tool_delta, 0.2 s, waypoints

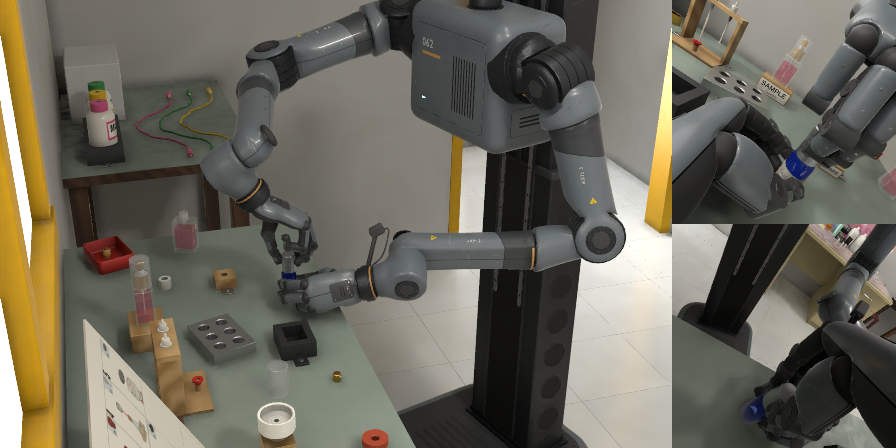R -97 797 1534, 0 100 2, 99 0 14, 16, tips 17 28 123, 25 59 124, 6 62 124, -13 40 64. L -94 849 1522, -67 33 66, 71 1 71, 19, tips 17 -25 123, 25 -62 125, 6 -60 124, -14 -43 56. Base. Camera 884, -1 43 90, 100 1 0

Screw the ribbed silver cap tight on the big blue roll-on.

R499502502500500545485t502520494i499490496m500489496r500500497 L499500501500500500485t507455478i498529486m500519491r500500500 B500500500
